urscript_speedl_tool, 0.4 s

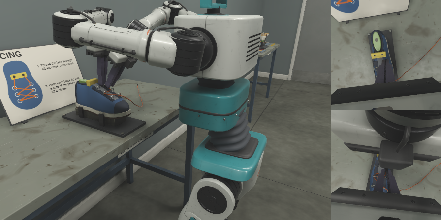R -222 281 996, -49 82 29, 52 1 85, 12. L -261 280 1019, -12 99 7, 52 0 85, 2. Base. Camera 1301, 0 37 93, 100 -1 0

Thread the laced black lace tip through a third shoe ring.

speedl(in_tool([-0.030, 0.001, -0.035, 0.01, 0.37, 0.00]), a=5) # right
rq_move(215) # right
speedl(in_tool([-0.005, 0.001, -0.010, 0.00, 0.63, 0.00]), a=5) # left
rq_move(255) # left
set_base([0.000, 0.000, 0.000])
